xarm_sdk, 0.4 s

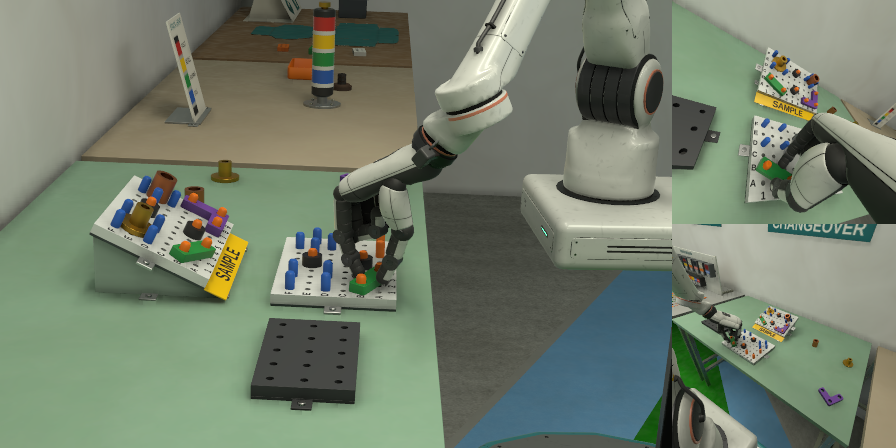R 480 306 43, -1 -1 -100, 84 -54 0, 9, tips 22 44 176, 22 85 178, 10 64 89, -15 61 80, -31 59 73. Camera 595 1799 591, -4 -95 -31, -100 3 3
arm.set_servo_cartesian([480.1, 306.4, 43.0, -179.9, 0.5, 57.5])
arm.set_gripper_position(56)
arm.move_thumb(21.6, 44.2, 176.0)
arm.move_index(22.1, 85.0, 177.7)
arm.move_middle(9.6, 63.9, 88.7)
arm.move_ring(-14.7, 60.9, 79.6)
arm.move_little(-31.2, 59.1, 72.5)

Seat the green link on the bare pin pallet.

arm.set_servo_cartesian([480.1, 306.1, 40.5, -179.9, 0.4, 57.5])
arm.set_gripper_position(81)
arm.move_thumb(21.4, 41.0, 176.1)
arm.move_index(21.7, 87.7, 177.0)
arm.move_middle(9.6, 63.9, 88.6)
arm.move_ring(-14.6, 60.9, 79.5)
arm.move_little(-30.1, 58.5, 73.0)
